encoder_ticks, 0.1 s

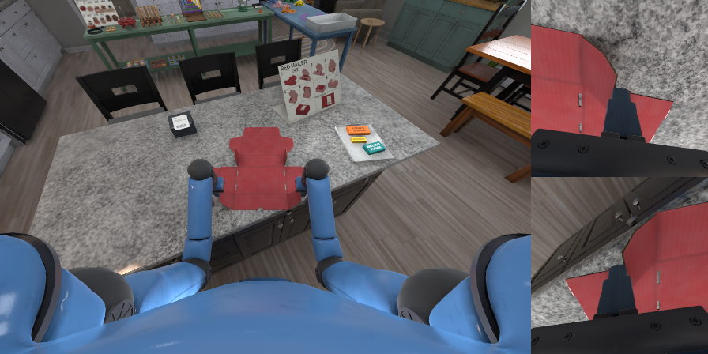R joints -8 9 115 -2 -114 7, 491 -165 1078, 17 0 -98, 0 100 0, 0. L joints -1 8 116 0 -114 1, 490 213 1079, 18 1 -98, -1 100 0, 0. Torso joints 843. Base. Head 0 55. Camera 101 0 1758, 57 0 -82, 0 -100 0
1960,2146,3354,2030,756,2125,0,2041,2137,3366,2042,756,2056,0,843,0,0,2048,2049,2674

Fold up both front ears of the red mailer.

1963,2145,3350,2036,761,2125,0,2045,2136,3361,2049,761,2055,0,843,0,0,2048,2049,2674
